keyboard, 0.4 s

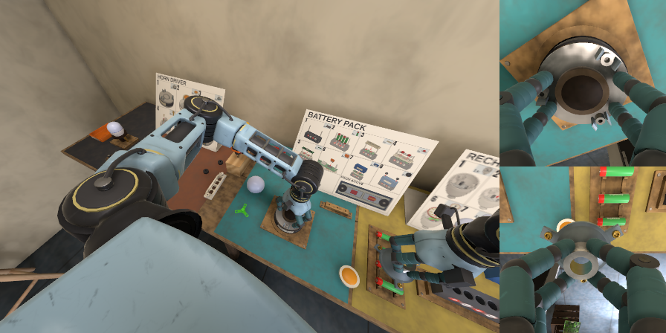R 347 422 71, 0 100 0, 90 0 -44, 10, tips 19 -15 129, 19 11 130, -19 11 130, -19 -13 130. L 145 561 248, 0 100 0, 56 0 -83, 59, tips 19 38 131, 19 -38 131, -19 -37 131, -19 37 131. Base. Head 41 50. Camera 619, 0 77 64, 100 0 0

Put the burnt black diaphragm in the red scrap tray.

R> x10 L> x15 thumb 0 -5 0 index 0 4 0 middle 0 6 0 ring 0 -4 0
